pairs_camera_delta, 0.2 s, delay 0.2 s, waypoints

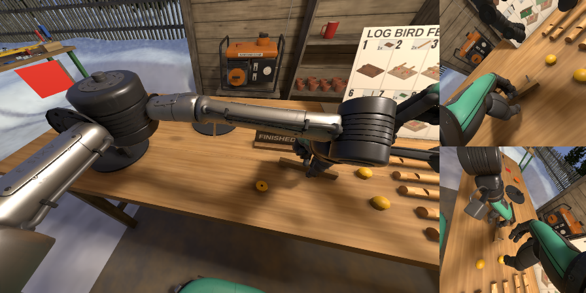R 336 -6 254, 6 70 71, -70 -48 53, 38, tips 15 20 125, 24 74 125, 6 73 125, -10 40 66, -21 39 60. L 226 53 367, 6 69 72, -40 68 -62, 18, tips 15 -30 125, 23 -63 125, 6 -63 126, -10 -40 65, -21 -39 60. Base. Head 11 30. Camera 355, -6 -69 -72

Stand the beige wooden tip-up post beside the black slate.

R: rotation rx=+0.0 ry=+0.4 rz=+0.5 grip=+1 thumb thumb_x=+0 thumb_y=-1 thumb_z=+0 index index_x=+0 index_y=-1 index_z=+0 middle middle_x=+0 middle_y=+0 middle_z=+0 ring ring_x=-1 ring_y=+0 ring_z=+0 little little_x=+1 little_y=+0 little_z=+0 | L: position x=+3 y=+1 z=+10 rotation rx=+0.1 ry=+0.0 rz=+0.0 grip=-1 thumb thumb_x=+0 thumb_y=+0 thumb_z=+0 index index_x=+0 index_y=+1 index_z=+0 middle middle_x=+0 middle_y=+0 middle_z=+0 ring ring_x=+0 ring_y=+0 ring_z=+0 little little_x=+0 little_y=+0 little_z=+0 | base forward=+0 left=+1 turn_left=+0.0 | head pan=-0.1 tilt=+0.0
